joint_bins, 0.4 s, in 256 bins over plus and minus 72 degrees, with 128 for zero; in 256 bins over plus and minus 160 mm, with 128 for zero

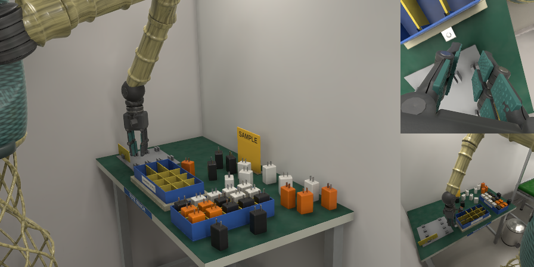R joints 107 12 34 109 -87 -36 59, 621 -28 96, 0 0 -100, -46 89 0, 28. Torso joints 844. Base. Camera -499 -1354 674, 71 64 -29, 66 -75 -5

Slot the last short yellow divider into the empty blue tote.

120 118 140 111 140 117 69 64 128 128 128 128
